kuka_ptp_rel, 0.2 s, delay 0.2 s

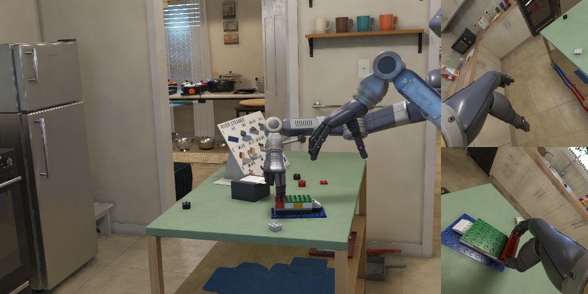R joints 18 75 -65 33 98 -88 -87, 611 -127 886, 0 0 -100, -13 99 0, 57, tips 15 11 124, 24 83 125, 7 84 125, -10 43 56, -22 42 51. L joints 84 89 -48 105 87 -96 19, 413 379 1136, 0 0 -100, -100 0 0, 96, tips 15 12 123, 21 -106 124, 4 -106 125, -13 -107 122, -28 -104 102. Torso joints 550. Base. Camera 424 1656 1426, 21 -96 -20, -98 -21 -5

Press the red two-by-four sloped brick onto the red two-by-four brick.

R: PTP_REL {A1 -0.63, A2 -0.11, A3 0.13, A4 -1.73, A5 -0.11, A6 0.14, A7 -1.25}
R: GRIP(42.6)
